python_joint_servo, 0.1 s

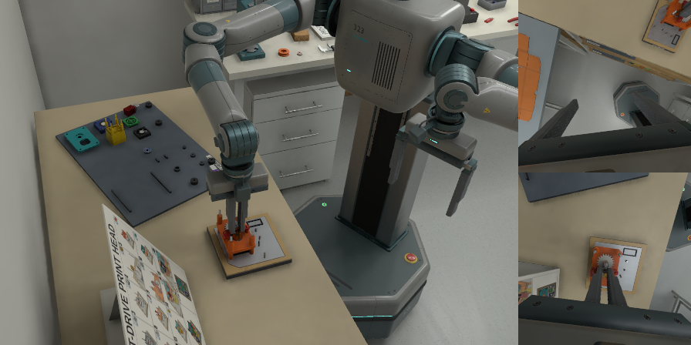R joints 92 7 -97 72 -86 85 2, 678 26 81, 0 0 -100, -88 47 0, 12. L joints 110 66 -88 125 109 -102 61, 454 347 251, 0 0 -100, 0 -100 0, 128. Torso joints 645. Base. Camera 1342 647 1043, -58 -49 -66, -67 74 4
right.servo_j([1.610, 0.128, -1.689, 1.251, -1.499, 1.478, 0.040])
right.gripper.move(0.012)
left.servo_j([1.920, 1.146, -1.531, 2.174, 1.895, -1.781, 1.066])
left.gripper.move(0.128)
torso.move(0.645)
base.move(0.000, 0.000, 0.000)

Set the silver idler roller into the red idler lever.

right.servo_j([1.609, 0.129, -1.690, 1.253, -1.500, 1.477, 0.041])
right.gripper.move(0.027)
